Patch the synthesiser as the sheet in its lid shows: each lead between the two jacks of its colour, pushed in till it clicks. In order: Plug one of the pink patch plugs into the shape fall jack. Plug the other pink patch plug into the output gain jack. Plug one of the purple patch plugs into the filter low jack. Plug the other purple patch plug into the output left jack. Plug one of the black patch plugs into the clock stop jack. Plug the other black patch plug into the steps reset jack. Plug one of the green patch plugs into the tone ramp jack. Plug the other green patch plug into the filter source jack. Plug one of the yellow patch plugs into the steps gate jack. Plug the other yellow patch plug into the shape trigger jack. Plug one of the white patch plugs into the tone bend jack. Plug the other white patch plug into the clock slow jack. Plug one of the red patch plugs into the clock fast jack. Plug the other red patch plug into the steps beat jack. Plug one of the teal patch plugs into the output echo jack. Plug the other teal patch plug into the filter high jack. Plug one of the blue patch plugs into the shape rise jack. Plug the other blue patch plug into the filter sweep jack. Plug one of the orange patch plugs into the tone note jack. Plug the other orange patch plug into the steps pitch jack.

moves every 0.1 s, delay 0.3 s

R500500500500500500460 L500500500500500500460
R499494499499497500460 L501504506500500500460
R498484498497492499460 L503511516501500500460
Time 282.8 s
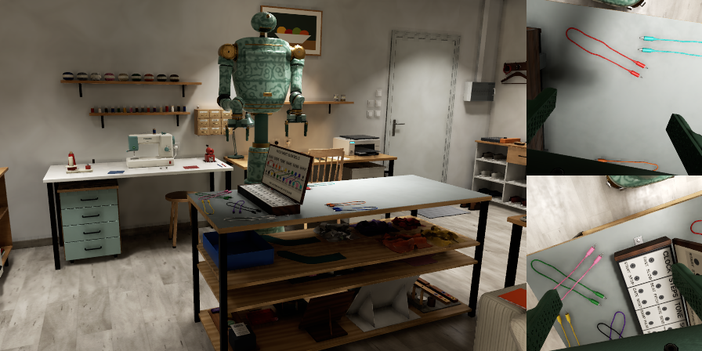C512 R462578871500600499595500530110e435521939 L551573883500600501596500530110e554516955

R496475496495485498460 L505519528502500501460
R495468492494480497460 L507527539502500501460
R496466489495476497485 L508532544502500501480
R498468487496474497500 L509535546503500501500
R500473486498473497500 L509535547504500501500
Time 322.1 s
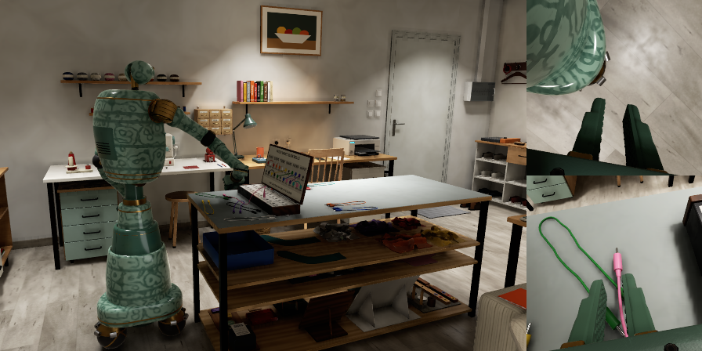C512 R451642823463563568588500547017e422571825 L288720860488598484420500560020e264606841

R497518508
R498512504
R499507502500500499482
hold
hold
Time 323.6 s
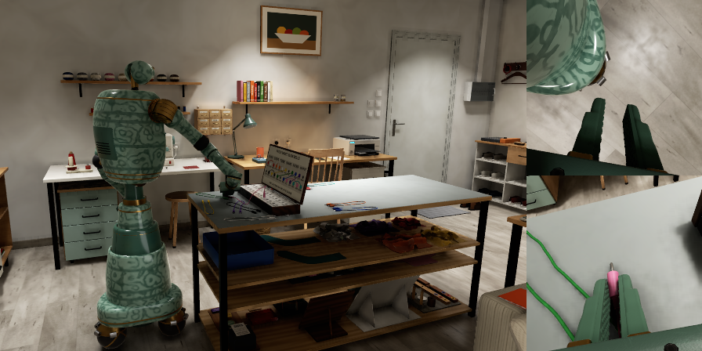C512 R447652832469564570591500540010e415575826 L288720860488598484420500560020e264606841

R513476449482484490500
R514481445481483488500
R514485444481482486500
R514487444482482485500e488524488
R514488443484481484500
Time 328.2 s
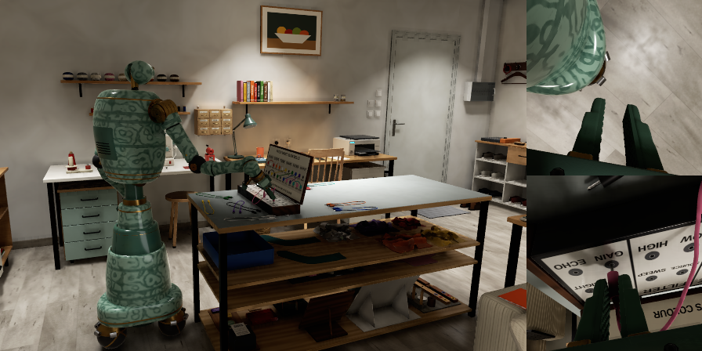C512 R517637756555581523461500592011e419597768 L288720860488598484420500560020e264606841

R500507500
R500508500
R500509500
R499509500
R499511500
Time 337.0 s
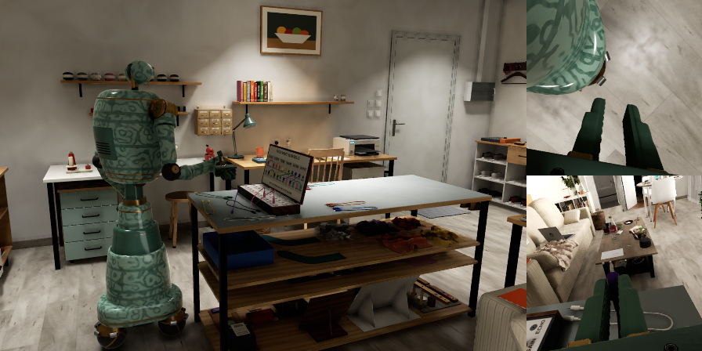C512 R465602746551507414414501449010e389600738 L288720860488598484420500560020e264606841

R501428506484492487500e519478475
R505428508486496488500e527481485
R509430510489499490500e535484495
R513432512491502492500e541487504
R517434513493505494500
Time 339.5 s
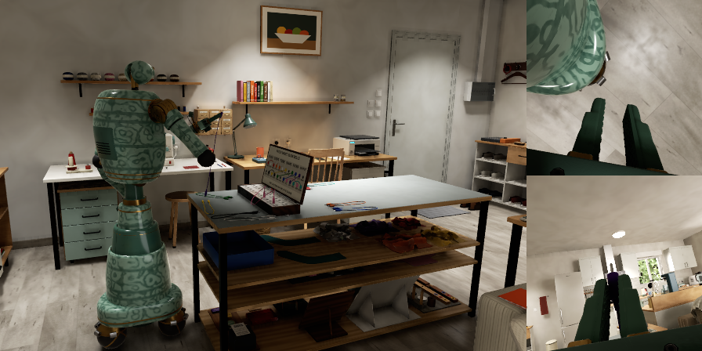C512 R444543823589455498498500400010e427591763 L288720860488598484420500560020e264606841

R523554462502512514500e469506468
R525551459502513514500e469505472
R526550456503514514500e472503478
R527548455504516514500e475503484
R528547456505517515500
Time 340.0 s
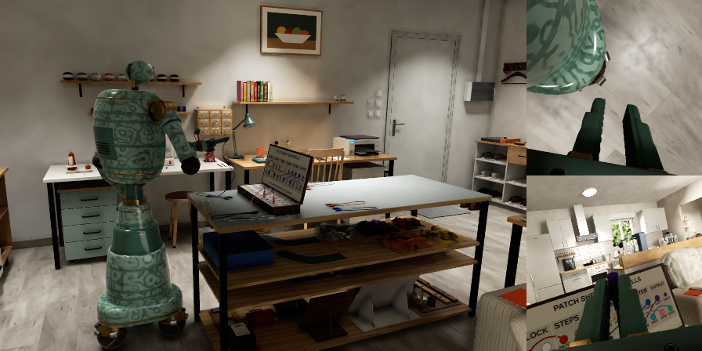C512 R457574804596478481481500402010e411595743 L288720860488598484420500560020e264606841

R528547456507518515500
R528547457508519516500
R529547458510520517500
R529545460512522517500
R527540465514523516500e506509527
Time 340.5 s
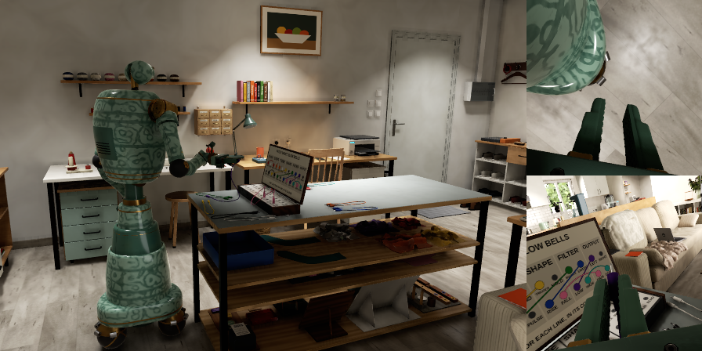C512 R473599780587506451451500413010e400597739 L288720860488598484420500560020e264606841

R525535471515522516500
R523530476517522514500
R521527481518522513500
R519522486519522511500
R517518490520522509500
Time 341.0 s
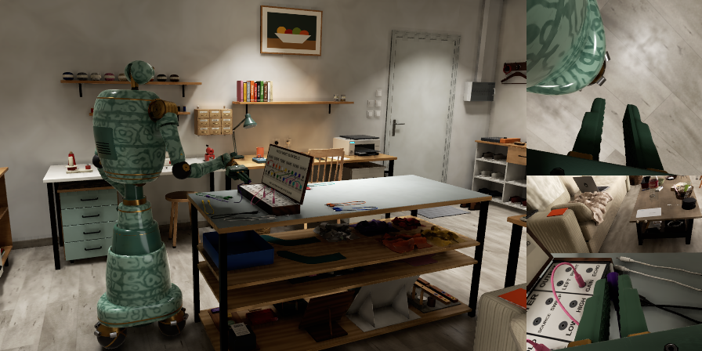C512 R488620761554543427420500441010e404601753 L288720860488598484420500560020e264606842

R515514493521522508500
R514510497522521506500
R513507501522521504500
R511504503521521502500
R509501505521521500500
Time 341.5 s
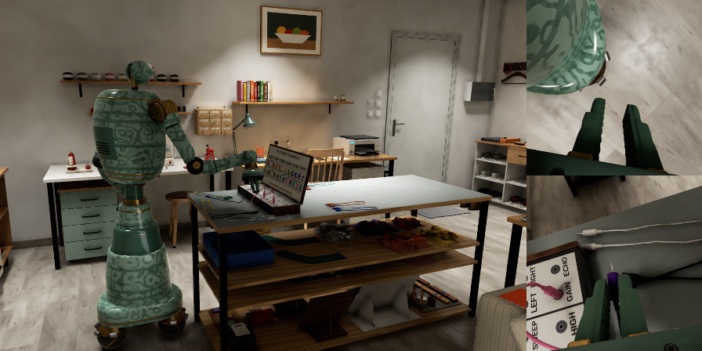C512 R497630755514576436402500479010e420597771 L288720860488598484420500560020e264606842

R508499507522521499500
R507496509522521497500
R506494511521522495500
R505494512520522493500
R505494513519521492500
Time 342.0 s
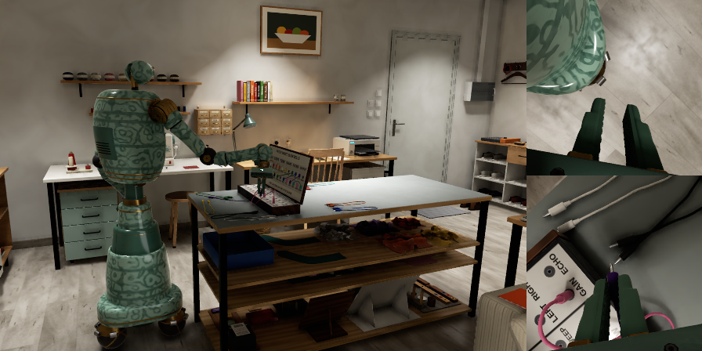C512 R502631758494596472402499519010e433586779 L288720860488598484420500560020e264606842

R505494513519521491500
R505495513518521489500
R506496513517521487500
R505497513516521486500e484514509
R505498513515521485500e478519508
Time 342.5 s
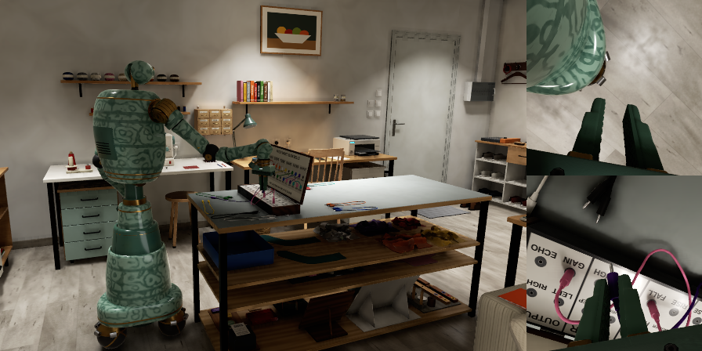C512 R505628765506599510418500557010e434585785 L288720860488598484420500560020e264606842

R505500513514521483500e474519512
R505504513512521482500
R504508511510519483500
R503514508507514487500
R502516505504509491500
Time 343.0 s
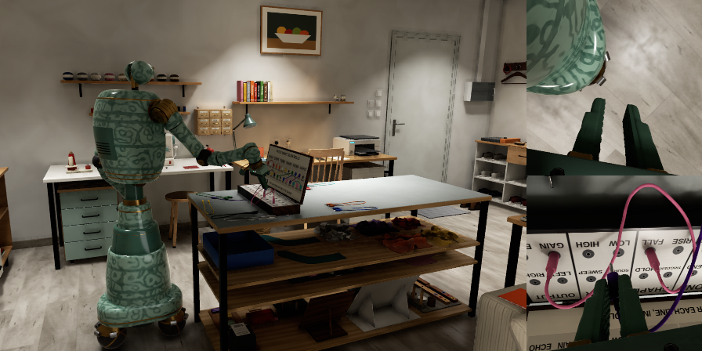C512 R508628772542587527447500585010e421594791 L288720860488598484420500560020e264606841

R501511503502504495500
R500504501
R500500501500500500500
R500500500
hold
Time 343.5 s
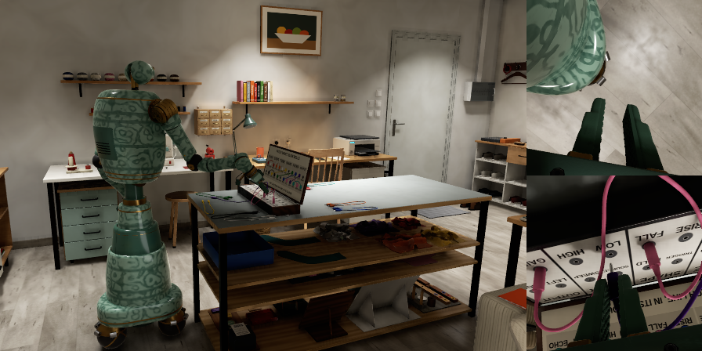C512 R509634775558577526460499592010e411599792 L288720860488598484420500560020e264606841

hold
R500501500
R500504501
R500505501
R500504500
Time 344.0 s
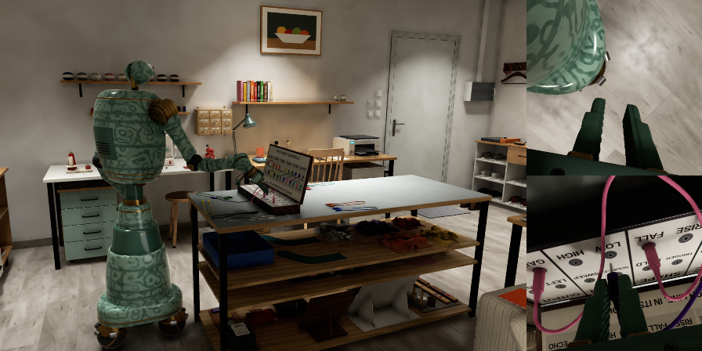C512 R509634775558577525461499592010e411599792 L288720860488598484420500560020e264606841

R500504500
R500505500
R500505500
R500505500
R499505500
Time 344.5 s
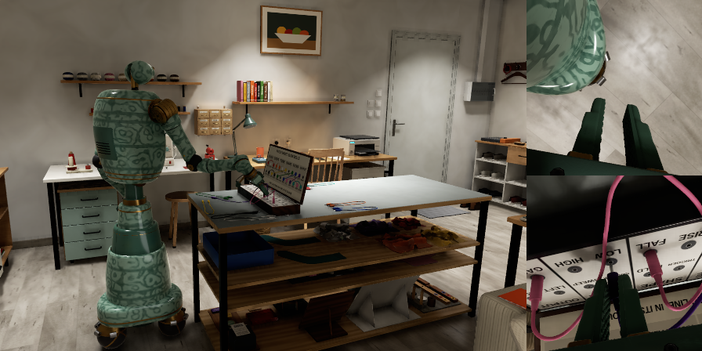C512 R509637775558577525460499592010e411599791 L288720860488598484420500560020e264606841

R499507500
R499508500
R500509500
R499510500
R499511500
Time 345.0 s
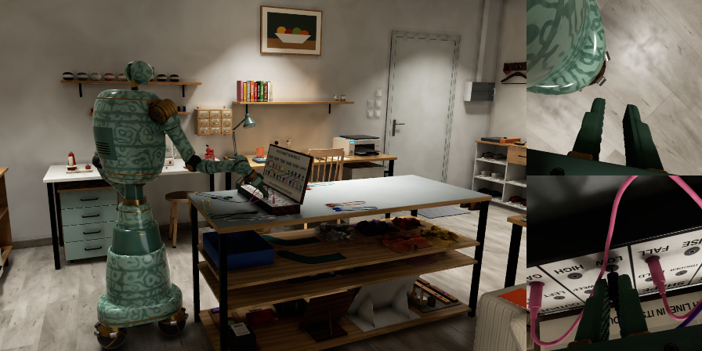C512 R509639775559577526461500592010e410600790 L288720860488598484420500560020e264606841

R500513500
R500515500
R500515500
R499515500
R500501500500500502500
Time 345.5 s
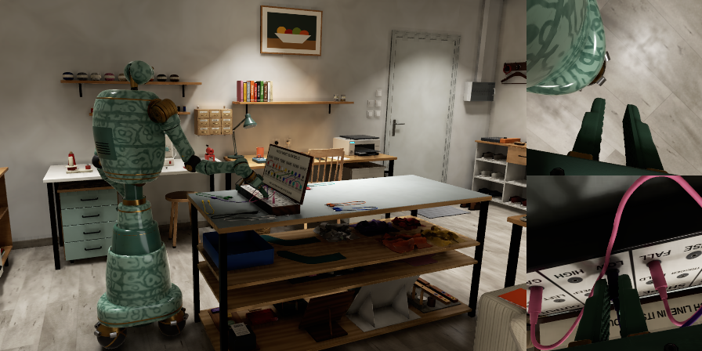C512 R509640775560576526461500592010e410600790 L287720860488598484420500560020e264606841

hold
hold
hold
hold
hold
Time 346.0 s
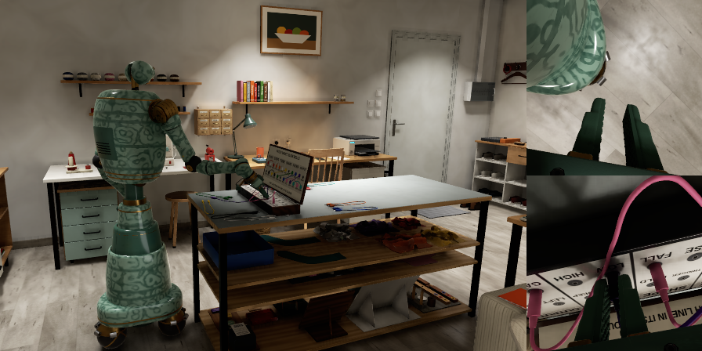C512 R509640775559577526461499592010e410600790 L288720860488598484420500560020e264606841

R499501500499500501510
hold
hold
R500500500
R496495498500500500503
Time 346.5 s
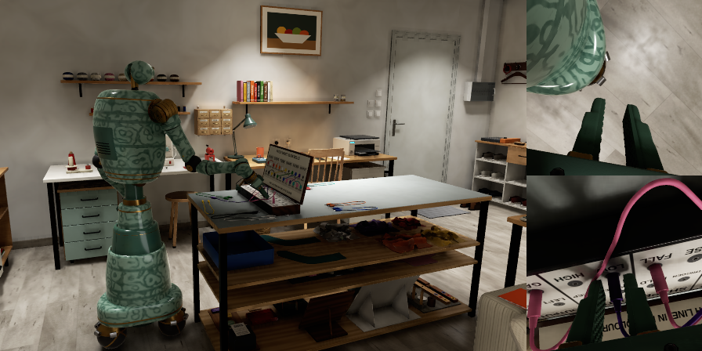C512 R509641775558577525461500592020e410600790 L288720860488598484420500560020e264606841

R490487496
R482476493499502503500
R473466490497504507500
R470466490495508513500
R473474492493512520500
R475483496493514524500
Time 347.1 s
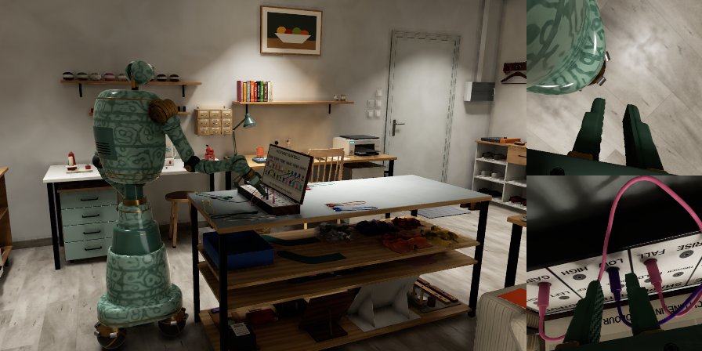C512 R503633773556579523462500593023e408600794 L288720860488598484420500560020e264606841

R475488499494515526500
R472493503496515527500
R469498507497515527500
R465504512498515527500
R461510518500515527500
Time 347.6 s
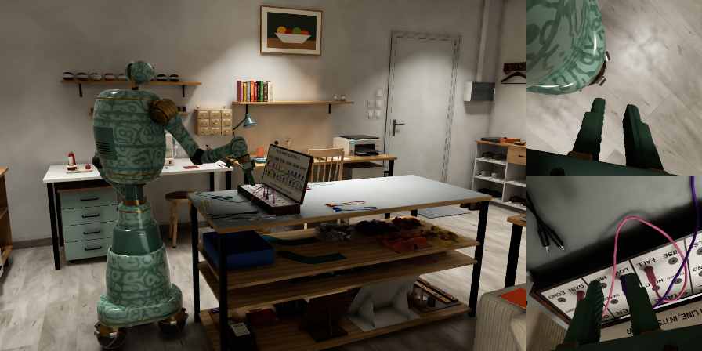C512 R488623770524597504485500599023e417589808 L288720860488598484420500560020e264606841

R461514525502515527500
R463515532503515527500
R466516537505515526500
R468517540506515526500
R469517543507515525500
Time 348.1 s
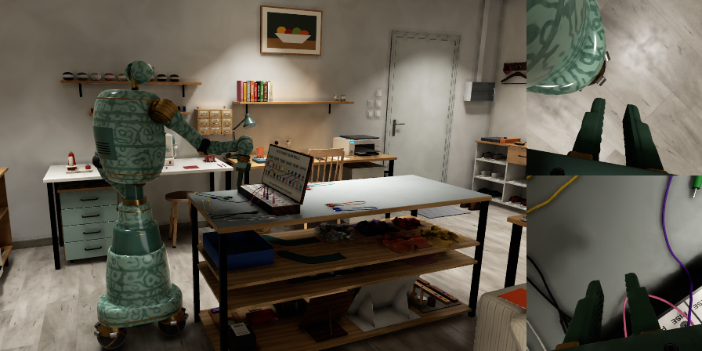C512 R468628780475597504514499599023e421577819 L288720860488598484420500560020e264606841

R470517544509515524500
R474515541509513521500
R481511532508510516500
R488506521506507509500
R495502509503503504500
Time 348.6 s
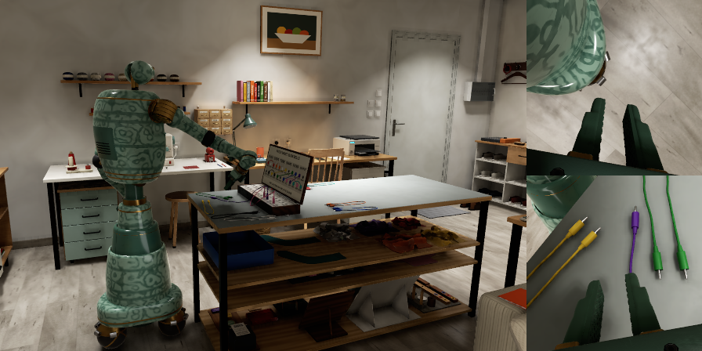C512 R450637802438573528541500591023e427568821 L288720860488598484420500560020e264606841

hold
R500500499
hold
hold
R498501501
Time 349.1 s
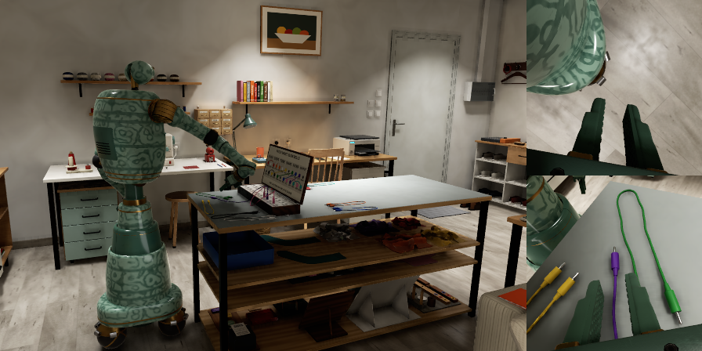C512 R445640810432563537548500588023e429568820 L288720860488598484420500560020e264606841

R490505505500503500500
R481510510500506500500
R476515513500507499500
R475518514500507500500
R482519510500504500500
R489519506
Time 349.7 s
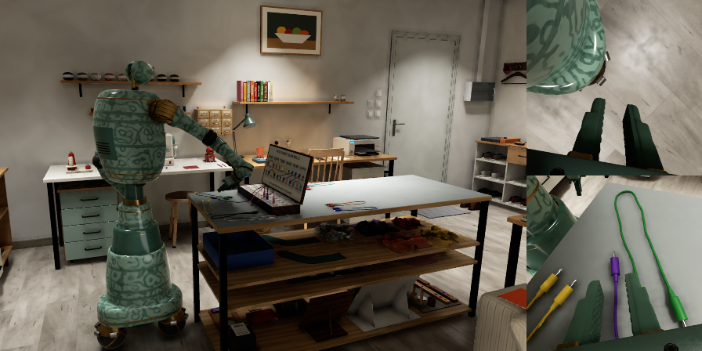C512 R440643813434563541553500585023e423570824 L288720860488598484420500560020e264606841

R495515503500501500500
R497510501500501500477
R499505501
hold
hold
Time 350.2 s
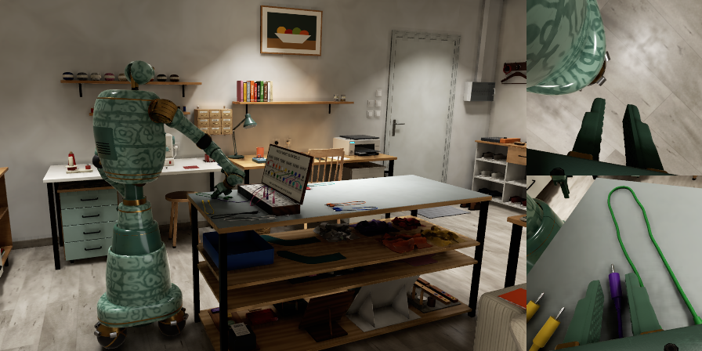C512 R433652817437563545558500582023e419575823 L288720860488598484420500560020e264606841

hold
R500500500
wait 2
R502490498499499498500
R507479494497498496500
R517469484493496491500
R528464473490494485500
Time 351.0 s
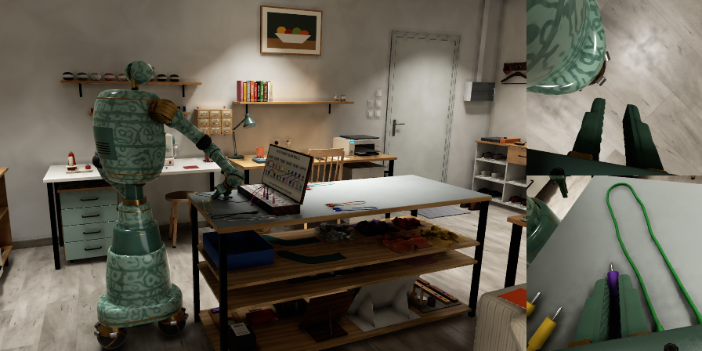C512 R433653817437563545558500582011e418574825 L288720860488598484420500560020e264606841

R535465466487492480500
R539468463486490477500
R541472461487490476500
R542474462488491475500e493516494
R544476463488491474500
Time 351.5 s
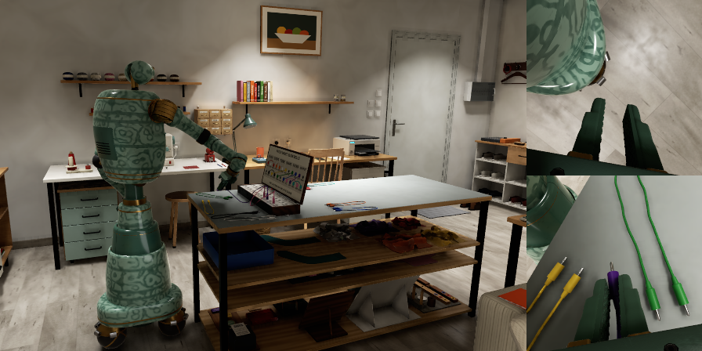C512 R446635804453584526549500587011e416568831 L288720860488598484420500560020e264606841

R545476466488490474500
R548476470490491474500
R552476473491491473500
R558478478492490472500
R562481482493490473500e505523470
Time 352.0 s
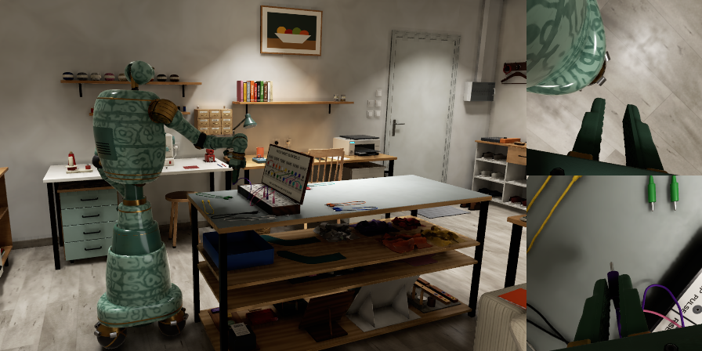C512 R470621785496600501533500594011e414577825 L288720860488598484420500560020e264606841

R564490481495488475500
R563501478496486477500
R559512474498484481500
R553523473500484486500
R544533474501486489500
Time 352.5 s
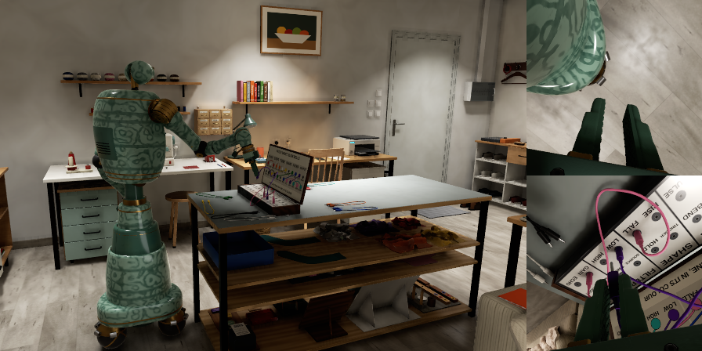C512 R503612774543590494513500599011e419587808 L288720860488598484420500560020e264606841

R534539478501488491500
R520536485500493494500
R508528492500497497500
R502515497
hold
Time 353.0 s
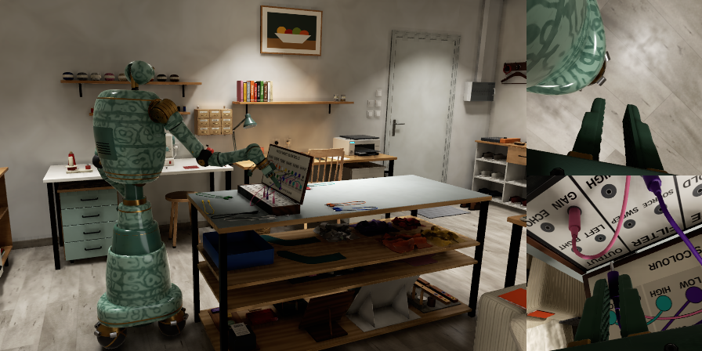C512 R528628762562578507488500599011e426592782 L288720860488598484420500560020e264606841

R499501500
hold
hold
hold
R500501499
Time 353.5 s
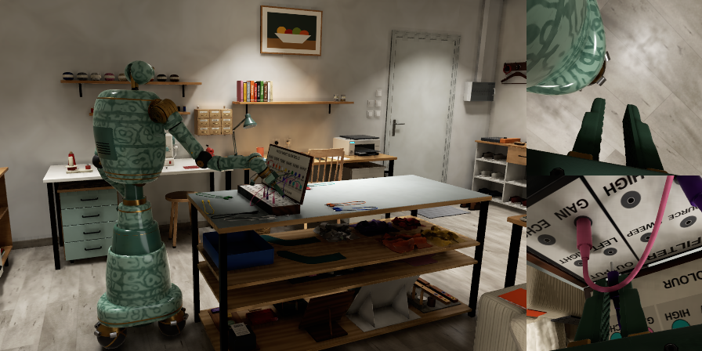C512 R529633761563577508486500599011e425593780 L288720860488598484420500560020e264606841

R500503500
R500504500
R500504500
R500504500
R500505500
R499505500
